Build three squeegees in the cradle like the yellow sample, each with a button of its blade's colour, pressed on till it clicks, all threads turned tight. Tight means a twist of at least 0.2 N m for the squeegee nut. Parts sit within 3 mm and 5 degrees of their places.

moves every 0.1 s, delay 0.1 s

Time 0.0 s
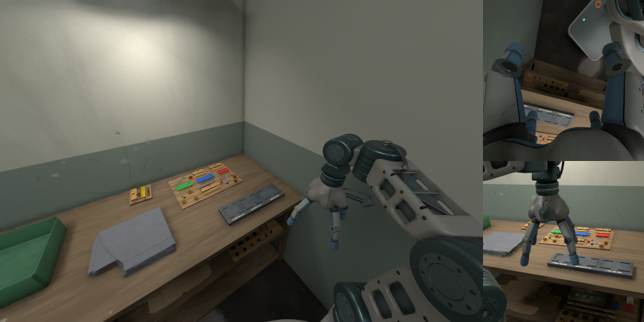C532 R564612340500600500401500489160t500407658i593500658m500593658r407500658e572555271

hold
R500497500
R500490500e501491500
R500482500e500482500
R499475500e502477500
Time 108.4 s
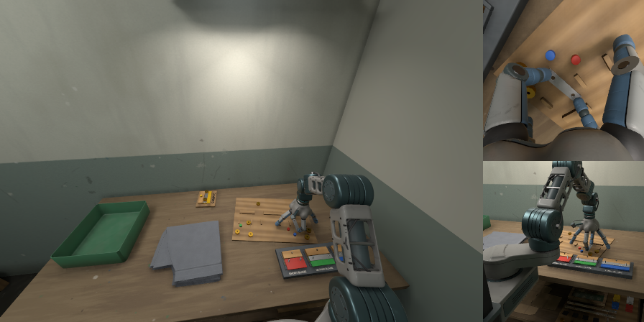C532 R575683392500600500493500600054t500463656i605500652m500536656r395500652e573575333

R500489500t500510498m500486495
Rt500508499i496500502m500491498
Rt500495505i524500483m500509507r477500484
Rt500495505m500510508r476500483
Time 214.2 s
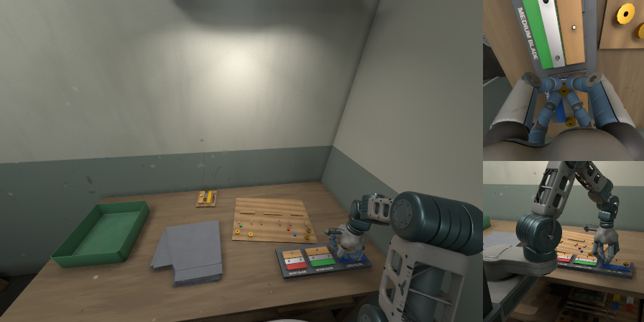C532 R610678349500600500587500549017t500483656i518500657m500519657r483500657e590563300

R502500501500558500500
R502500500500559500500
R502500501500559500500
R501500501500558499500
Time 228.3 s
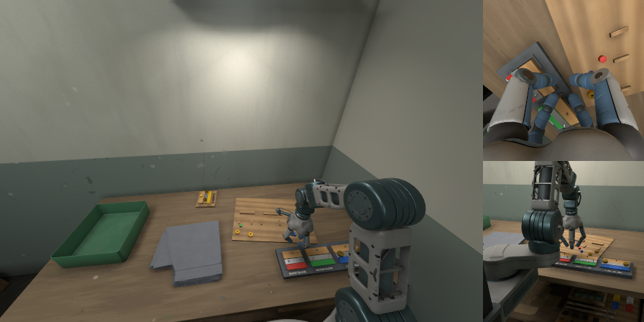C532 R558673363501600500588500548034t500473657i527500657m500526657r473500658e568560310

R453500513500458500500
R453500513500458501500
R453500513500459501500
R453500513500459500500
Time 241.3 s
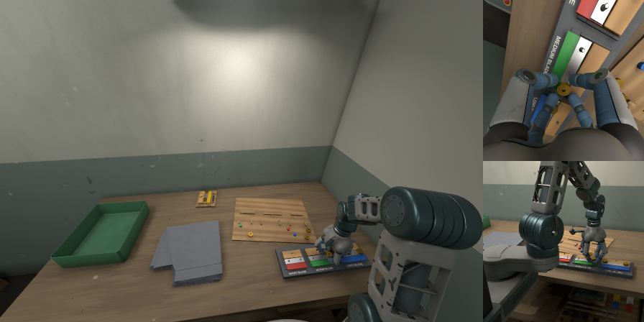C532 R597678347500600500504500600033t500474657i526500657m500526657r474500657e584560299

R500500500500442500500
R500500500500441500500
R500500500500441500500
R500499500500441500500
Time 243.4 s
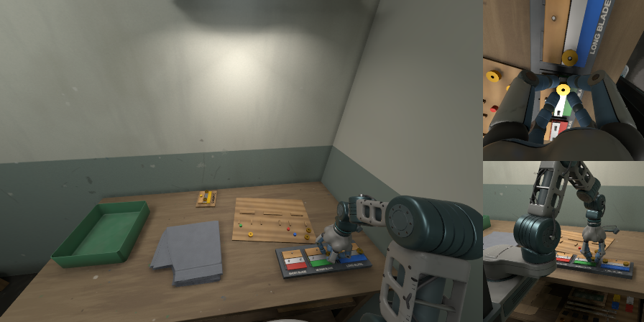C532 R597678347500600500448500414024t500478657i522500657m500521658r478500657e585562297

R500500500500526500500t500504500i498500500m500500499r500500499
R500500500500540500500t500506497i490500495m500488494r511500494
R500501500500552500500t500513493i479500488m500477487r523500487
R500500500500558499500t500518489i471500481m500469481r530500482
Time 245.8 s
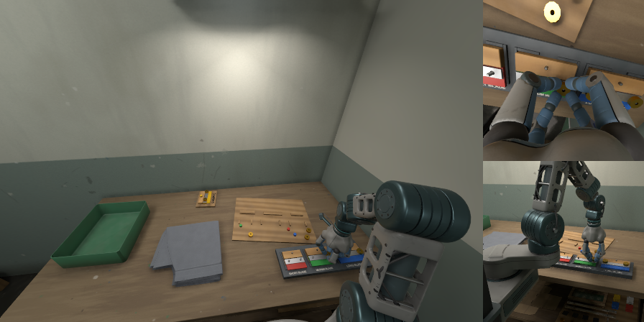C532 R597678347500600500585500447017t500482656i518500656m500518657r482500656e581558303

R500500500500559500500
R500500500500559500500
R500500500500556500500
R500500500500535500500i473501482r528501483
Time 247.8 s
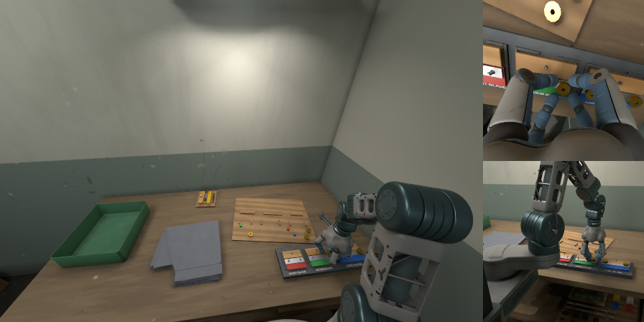C532 R597678347500600500597500477032t500474657i525500657m500525657r475500657e582559301

R500500500500441500500
R500500500500441500500
R500500500500441500500i501500500
R500500500500442500500
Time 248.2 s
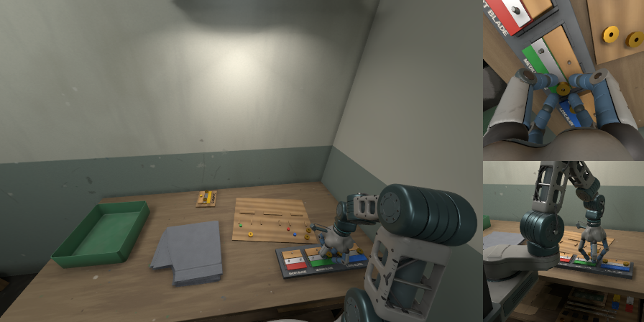C532 R597678347500600500586500550033t500474657i526500657m500526657r474500658e582559301

R500500500500441500500e504504495
R500500500500441500500
R500500499500441500500
R500500500500441500500
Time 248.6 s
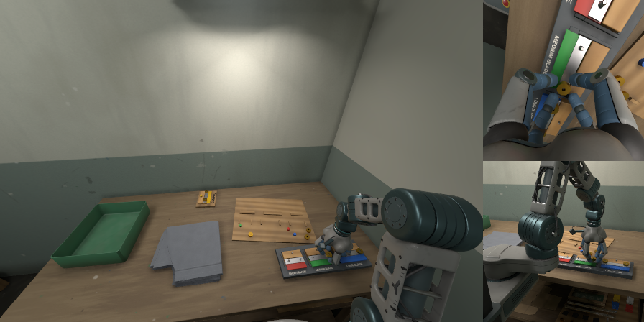C532 R597678347500600500507500600033t500474657i527500657m500526657r474500658e584560299

R500500500500441500500
R500500500500441500500
R500500500500441500500
R500500501500441500500
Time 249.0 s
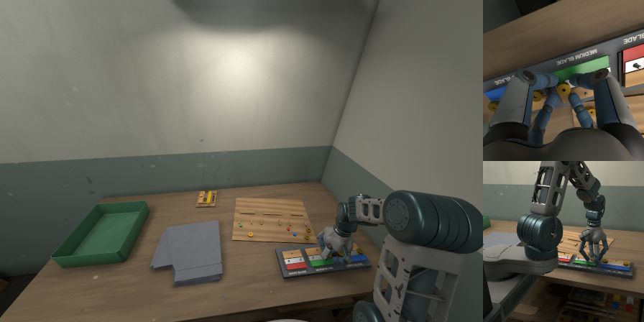C532 R597678347500600500428500570033t500474657i527500657m500526657r474500658e584561298

R500500500500441500500
R500500500500441499500
R500500500500441499500e501504496
R500500500500441500500
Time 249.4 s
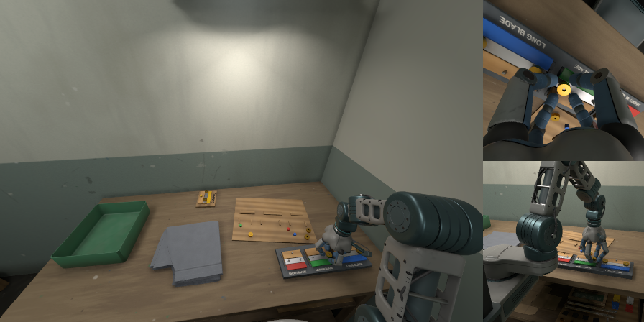C532 R597678347500600500400500490033t500474657i527500657m500526657r474500658e585562297

R500499499500442500500
R499500500500441500500
R499500500500454500500
R500500500500477500500
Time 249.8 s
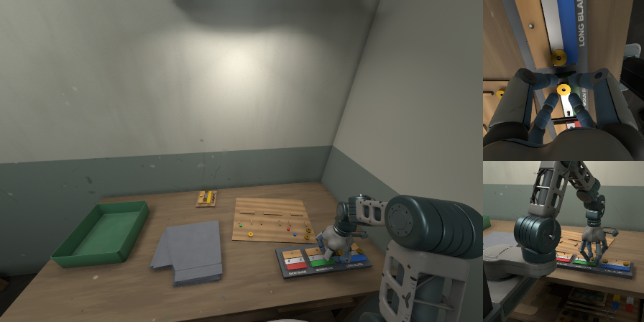C532 R597678347500600500433500426033t500474657i527500657m500526657r474500658e585562297

hold
hold
hold
R501500500500502500500t500504501i495500500m500495500r506500500
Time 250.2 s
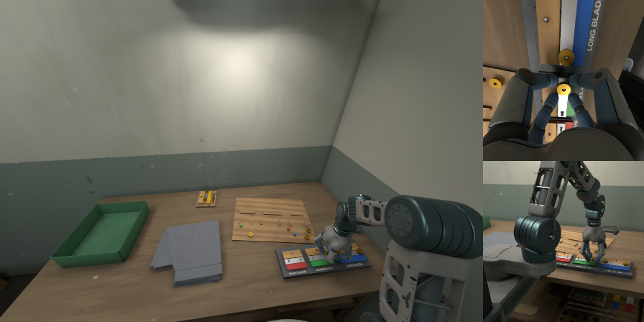C532 R597678347500600500442500419033t500474657i527500657m500526657r474500658e585562297

R501500500500503500500
R500500500500506500500t500505500m500495500r506500500
R500500500500510500500t500506500i495500500m500495500r506500500
R500500500500517500500t500506500i495500500m500495500r501500500
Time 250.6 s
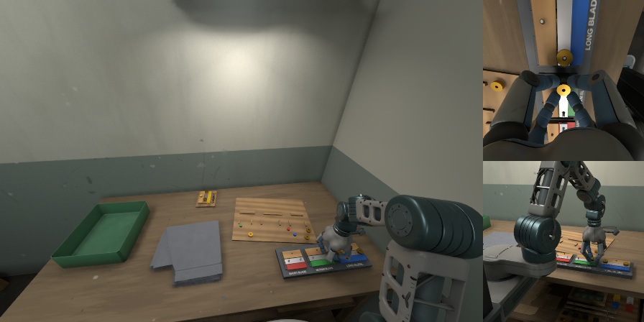C532 R597678347500600500435500424023t500479658i522500657m500521658r479500658e585562297

R500500500500526500500t500503500i495500500m500499500
R500500500500539500500t500504497i494500497m500493496r509500496
R500500500500551500500t500512493i484500491m500481490r521500489
R500500500500557500500t500518489i474500483m500470482r531500481e500500499
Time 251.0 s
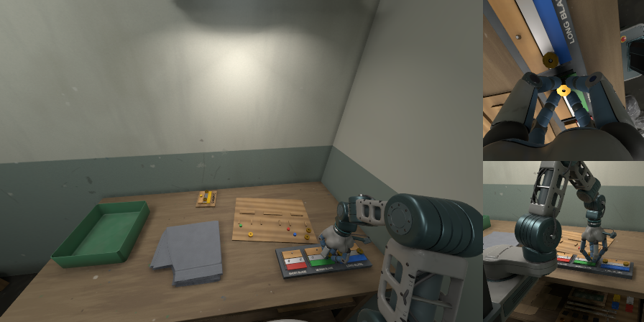C532 R597678347500600500405500469018t500482657i518500657m500520657r481500658e585562298

R500500500500558500500t500519489i472500482m500469481r532500480
R500499499500558500500
R500500500500558500500
R500500500500558500500
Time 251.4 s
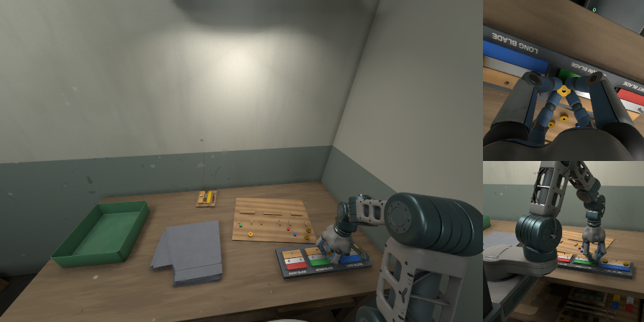C532 R597678347500600500409500542017t500483656i518500656m500519657r482500657e585561297

R500500500500558500500
R500500500500558500500
R500499500500558500500
R500500500500558500500e500500501
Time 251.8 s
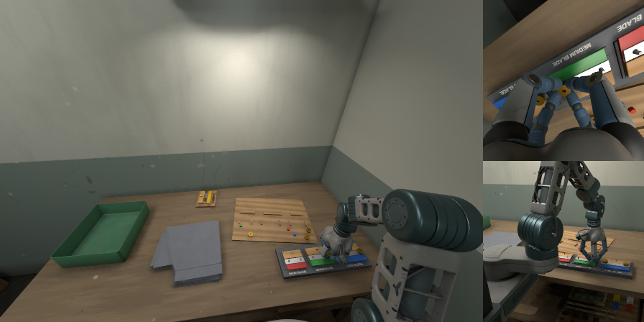C532 R597678347500600500482500598017t500483656i518500656m500519657r482500657e584560299

R500500500500558501500
R501500500500558501500
R501500500500559500500
R500500500500559500500
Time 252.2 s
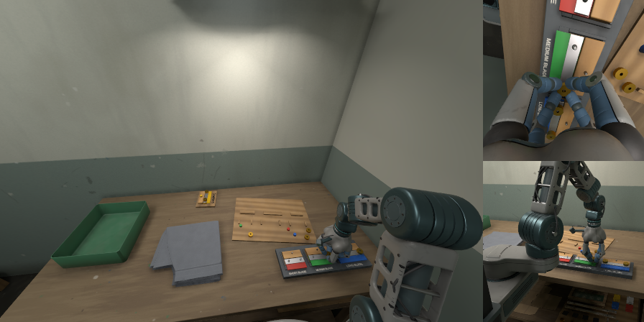C532 R597678347500600500554500584017t500483656i518500656m500519657r482500657e584560300

R501499500500558500500
R501499500500558500500
R501500500500558500500t500517490i473501482m499470480r531501480e499500501
R501500500500558500500
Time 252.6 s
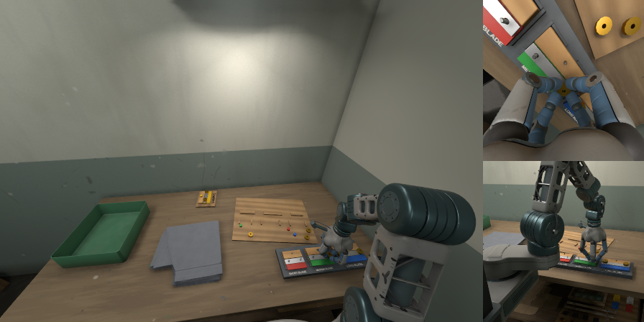C532 R597678347500600500599500515017t500483656i518500656m500519657r482500657e582559301

R501499500500558500500
R500500500500558500500
R500500500500558499500i473501483m499470481r531501481
R501499500500558499500
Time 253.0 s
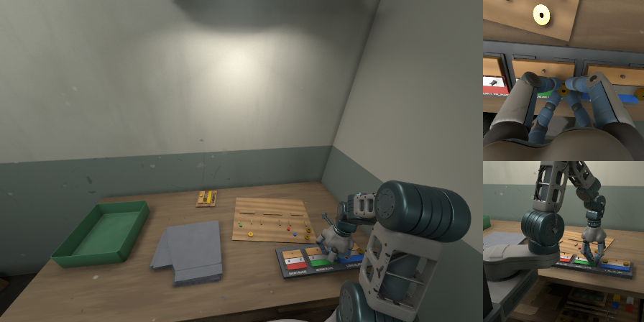C532 R597678347500600500569500427017t500483656i517500656m500519657r482500657e581558303

R501499500500558500500i473501483m499470481r531501481e497499502
R500500500500558500500t500517491i473501483m499470481r531501480
R500500500500554500500i473501483m499470481r531501480
R500500500500535499500i473501483m499470481r531501480
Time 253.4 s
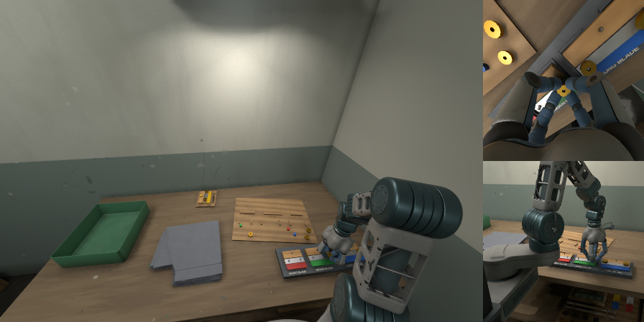C532 R597678347500600500492500400017t500483656i517500656m500519657r482500657e579558304

Ri473501483m498470481r531501480
R500499500500502500500t500515492i476501485m498473483r528501482
Ri477501486m498474484r527501483
Ri477501486m498474484r527501483
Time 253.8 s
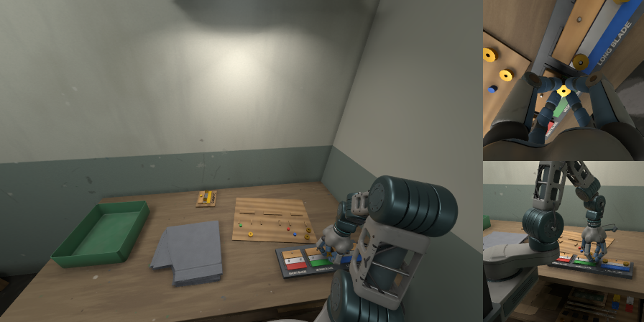C532 R597678347500600500480500402017t500483656i518500656m500519657r482500657e578557305

R500500500500499500500t500507497i488501494m499486493r514501493
R500500500500497500500t500501500i499500500m500499500r500500501
R500499500500492500500t500498500i502500500m500502500r498500500
R500499500500484500500t500496500i504500500m500504500r496500500
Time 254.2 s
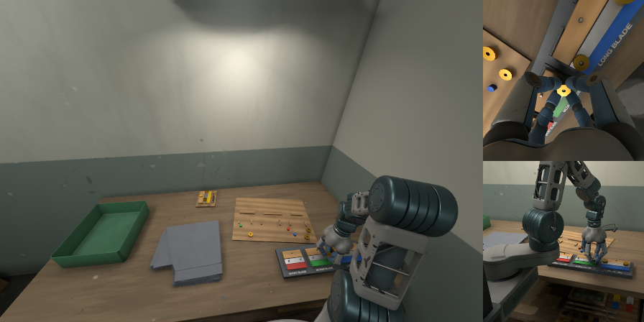C532 R597678347500600500486500401020t500481657i519500657m500521658r480500658e579558304

R500499500500471500500t500494500i506500500m500506500r493500499
R500500500500455500500t500493500i507500500m500506500e506501495
R500500500500445500500i504500501m500503500
R500500499500442500500
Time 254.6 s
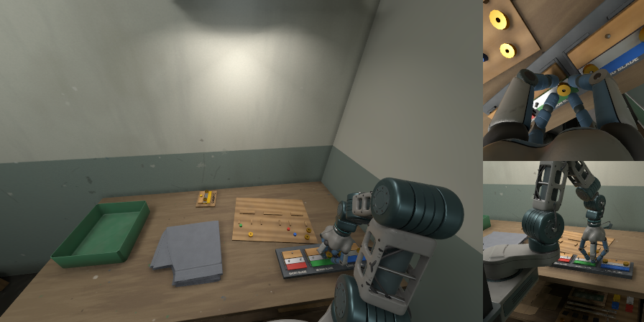C532 R597678347500600500534500406032t500475657i525500657m500526658r474500657e580558304

R500500500500441500500t500499501
R500500500500441500500
R500500500500441500500
R500500500500441500500
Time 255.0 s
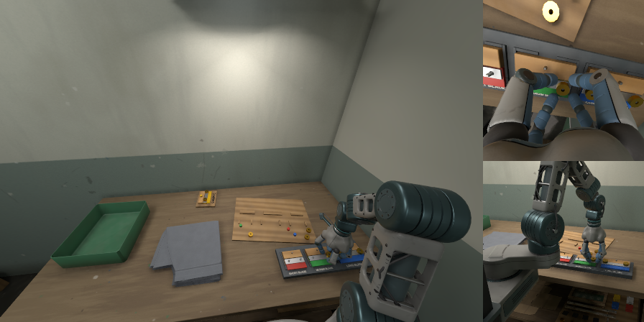C532 R597678347500600500594499465034t500473658i526500658m500527657r473500657e581559302

R500500500500441501500
R500500500500441501500e505503494
R500500500500441500500
R500499500500441500500
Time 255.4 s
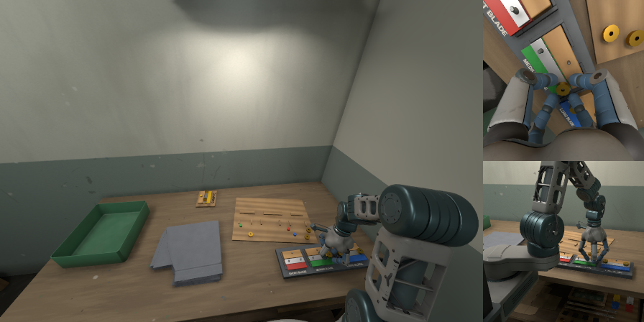C532 R597678347500600500581500558034t500473658i526500658m500527657r473500657e583560300

R500500500500441500500
R500500500500441500500
R500500500500441500500
R500500500500441500500
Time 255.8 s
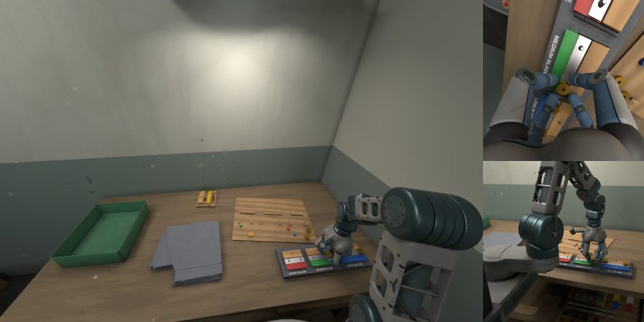C532 R597678347500600500508500600034t500473658i526500658m500527657r473500657e584560299

R500500500500441500500
R500500500500441500500
R500500500500442500500
R500500500500441500500e503504496
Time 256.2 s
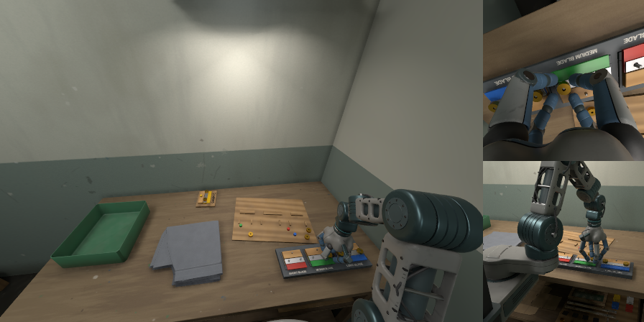C532 R597678347500600500429500571034t500473658i526500658m500527657r473500657e584561299

R500499500500441500500
R500500499500441500500
R499500501500441500500
R499500501500441500500
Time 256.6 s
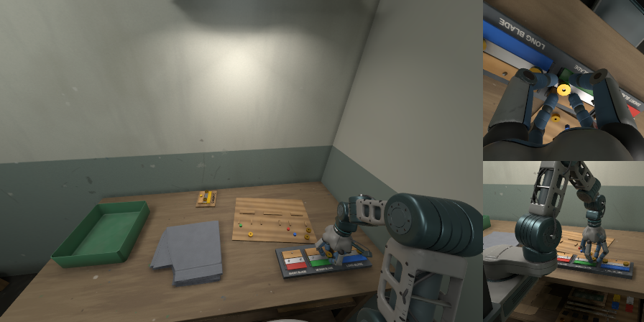C532 R597678347500600500400500491034t500473658i526500658m500527657r473500657e585562297

R500500500501441500500
R500500500501441500500
R500500500500454500500
R500500500500477500500
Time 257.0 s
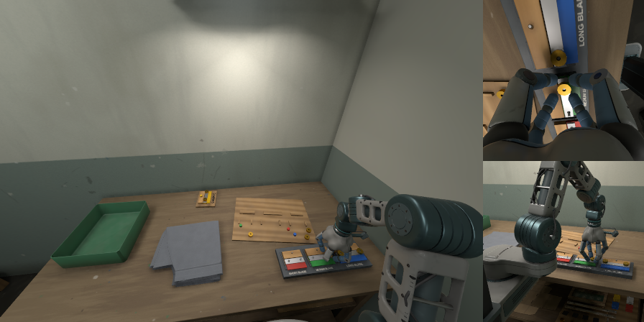C532 R597678347500600500437500422034t500473658i526500658m500527657r473500657e585562297

hold
hold
hold
R500500499500502500500t500506500i494500500m500495500r505500500
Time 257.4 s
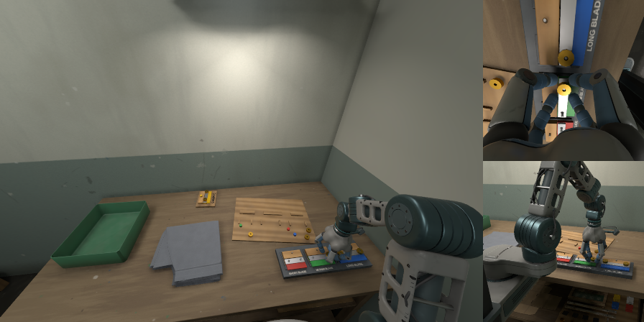C532 R597678347500600500441500419034t500473658i526500658m500527657r473500657e585562297

R500500499500503500500
R500500499500506500500t500506500i494500500m500495500r505500500
R500500500500510500500t500506500i494500500m500495500r505500500
R500500500500517500500t500506500i494500500m500495500r505500500
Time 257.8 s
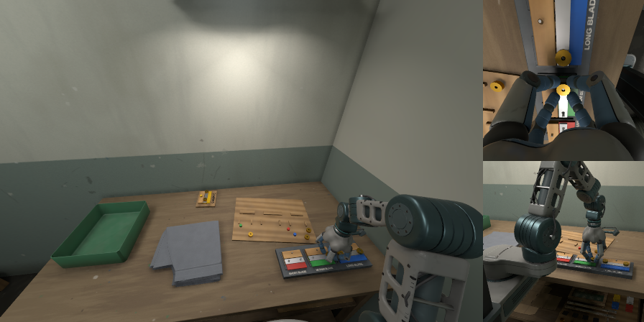C532 R597678347500600500434500425022t500480658i520500658m500521658r478500657e585562297

R500500500500526500500t500500499i499500499m500499500r505500500
R500500500500539500500t500505497i492500496m500493497r506500497e500501499
R500500500500551500500t500513493i481500489m500481490r518500490
R500499499500557500500t500520489i470500482m500471482r527500483
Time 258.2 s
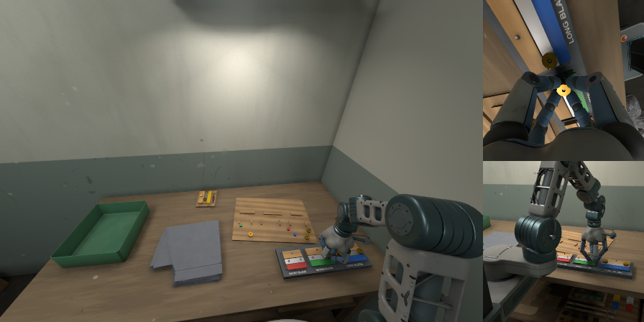C532 R597678347500600500408500460019t500482657i519500658m500520658r480500658e585562297

R500499500499558500500t500520488i469500480m500469480r529500481
R500500500499558500500t500519489
R500500500500558500500
R500500500500558500500e501500500
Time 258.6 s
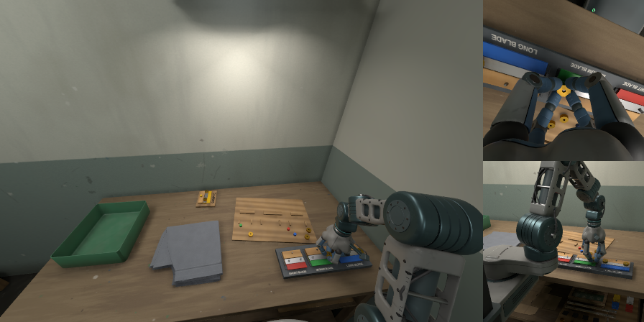C532 R597678347500600500414500552017t500483656i517500657m500519657r482500657e584561298

R501500500500558500500
R501500500500558500500
R500500501500558500500
R501499501500558500500
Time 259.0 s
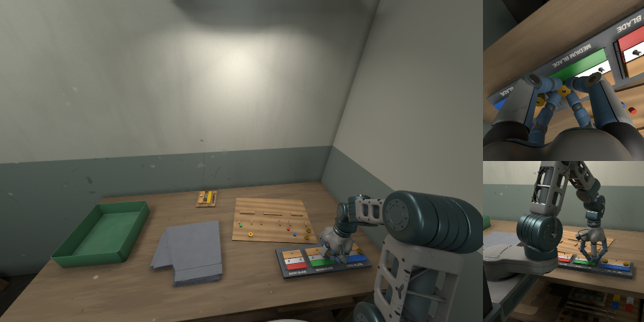C532 R597679347500600500482500598016t500483656i517500657m500519657r482500657e584561299

R501499500500559500500
R501500500500559500500
R501500500500558500500
R501500499500558500500e499500500
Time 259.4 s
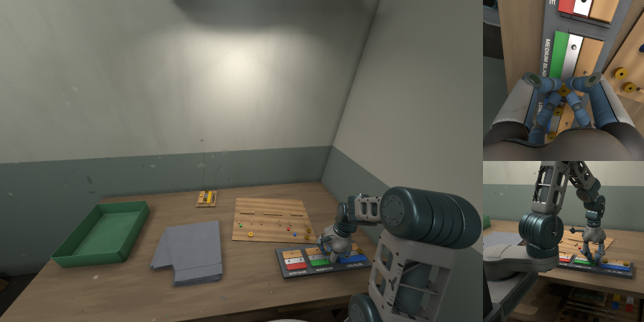C532 R597679347500600500563500578016t500483656i517500657m500519657r482500657e583560300

R501500499500558500500
R501499499500558500500
R501499500500558500500
R501500500500558499500
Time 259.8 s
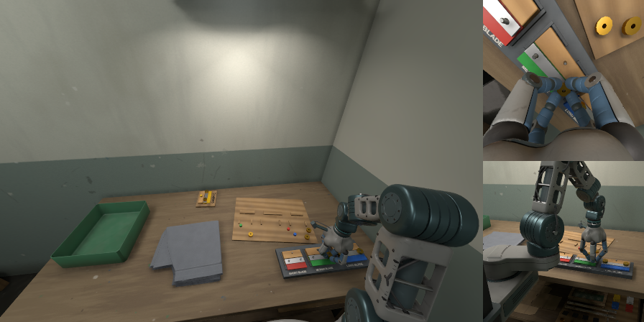C532 R597678347500600500600500504017t500483656i517500657m500519657r482500657e582559301

R501500499500558499500
R501500499499559500500e499499502
R501500499500559500500
R501499499500558500500
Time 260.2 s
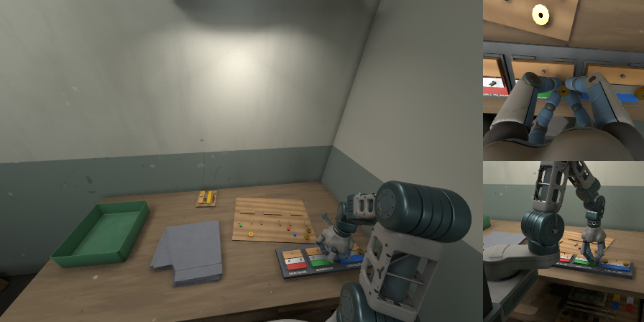C532 R597679347500600500568500427017t500483656i517500657m500519657r482500657e581559302

R500500499500558500500
R500500499500558500500
R500499499500554500500
R500499499499534500500
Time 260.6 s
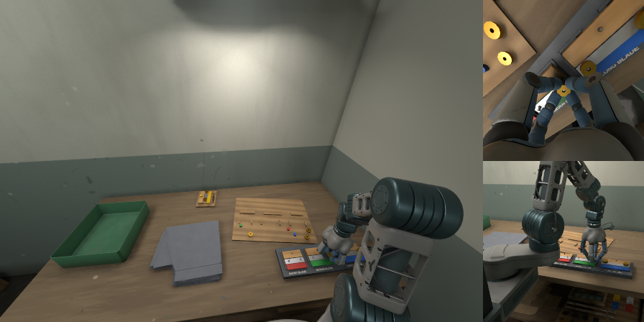C532 R597679347500600501492501400017t500483656i517500657m500519657r482500657e579558304

R500500500499513500500t500518491i470501481m501469480r528501482
Rt500516492i473501483m501472482r525501484
Rt500517491i471501482m501471481r527501483
R500499499t500512494i478501487m501478487r520501488
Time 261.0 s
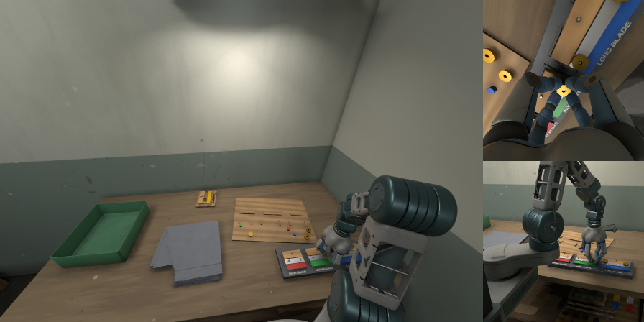C532 R597679347500600500480500402017t500483657i517500657m500519657r482500657e579558305

R500499499500499500500t500506497i489501494m500488494r511501495
R500499499500497500500t500501500i499500500m500500501r501500500
R500499499500492500500t500498500i502500500m500502500r498500500
R500499500500484500500t500496500i504500500m500504500r496500500e504501496
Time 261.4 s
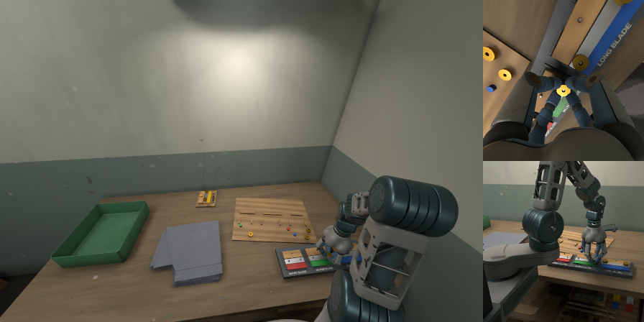C532 R597678347500600500486500401020t500481657i519500658m500521658r480500658e579558304

R500500500500471500500t500493499i508500499m500507499r493500499
R500500500500456500500t500493500m500506500r493500500
R500499501500446500500i505500500m500503500r497500500
R500500500500443500500
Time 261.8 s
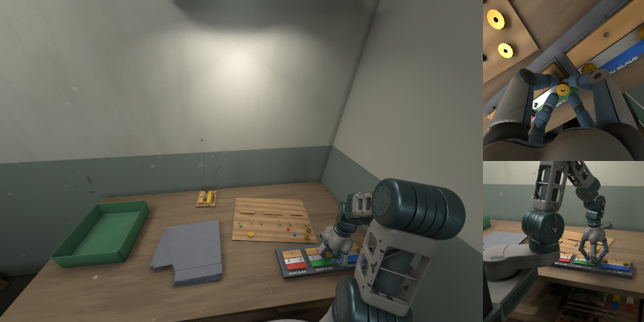C532 R597678347500600500543500410034t500474657i526500657m500526657r473500657e580558303

R500500499500442500500t500500501
R500500500500442500500
R500500501500442500500t500501500
R500500500500442500500e506503495
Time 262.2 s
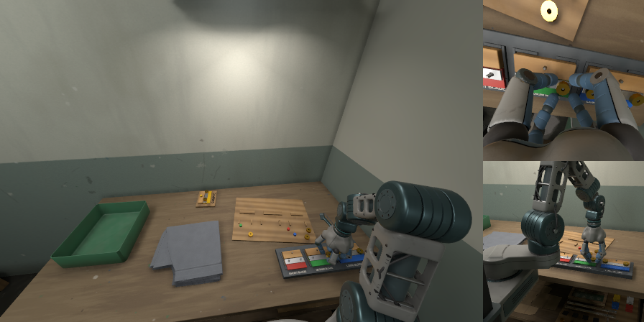C532 R597678347501600500596499473034t500474658i527500657m500526657r474500657e581559302

R500500500500442500500
R500499499500442501500
R499500500500442501500
R500500500500442500500
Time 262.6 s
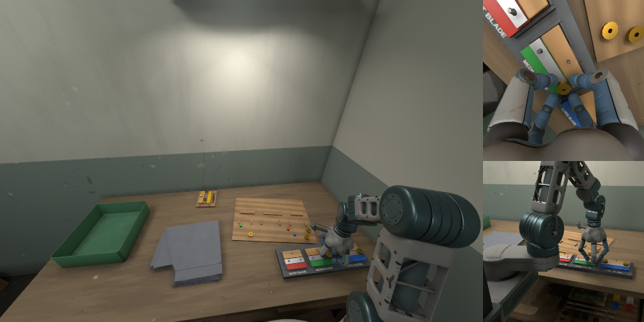C532 R597678347500600500583500555033t500474657i527500657m500526657r474500657e583560300

R500500500500442500500
R500500501500442500500
R500500501500442500500
R500500499500442500500
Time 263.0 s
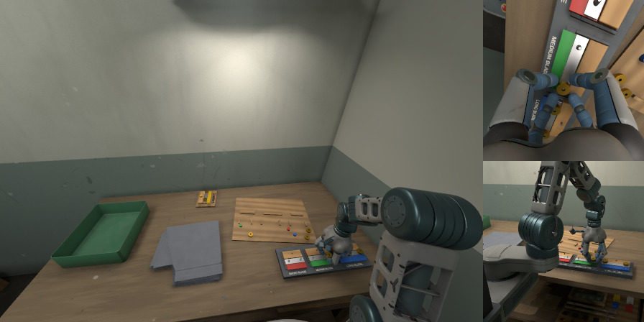C532 R597678347500600500513500599033t500474657i527500657m500526657r474500657e584560299

R500500499500442500500
R500500500500442499500e502504495
R500500500500443499500
R500499500500443500500
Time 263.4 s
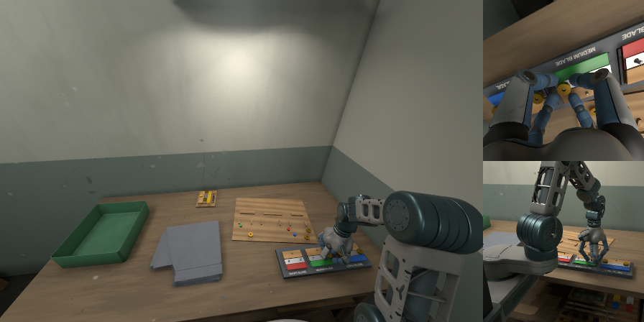C532 R597679347500600500434500575033t500474657i527500657m500526657r474500657e585562298

R500500501500442500500
R500500501500442500500
R500500499500442500500
R500500500500442500500
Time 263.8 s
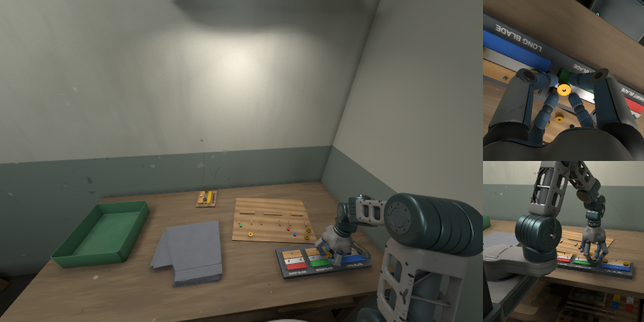C532 R597679347500600500400500500033t500474657i527500657m500526657r474500657e585562298

R500500500500455500500
R500500500500477500500
hold
hold
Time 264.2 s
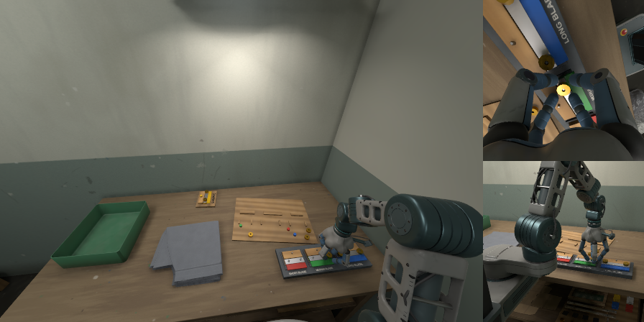C532 R597679347500600500409500459033t500474657i527500657m500526657r474500657e585562297

hold
R500500500500502500500t500505500i495500500m500495500r504500500
R500500500500503500500
R500500500500506500500t500505500i495500500m500495500r504500500
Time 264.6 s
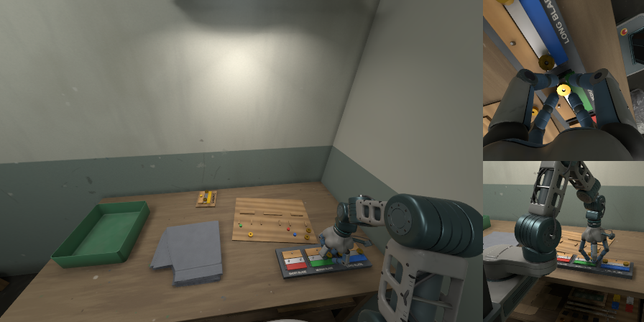C532 R597679347500600500408500461027t500478658i524500657m500523657r476500657e585562297

R500499500500510500500t500505500i495500500m500495500r504500500
R500500500500517500500t500505500i495500500m500495500r504500500
R500500500500526500500t500501500i495500500m500500499r504500500
R499500500500538500500t500504498i494500498m500493497r505500498e500501499
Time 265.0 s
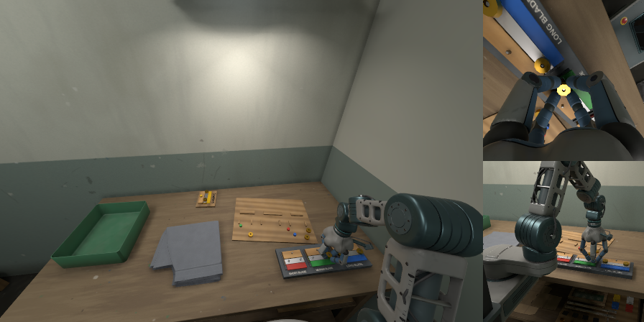C532 R597678347500600500401500485022t500481658i520500658m500522658r479500658e585562298

R499500500500548500500t500512493i483500490m500480489r517500491
R500500500500553500500t500519489i473500483m500470483r527500484
R500500500500554500500t500520488i471500480m500468480r529500481
R500500500500555500500t500519489i472500482
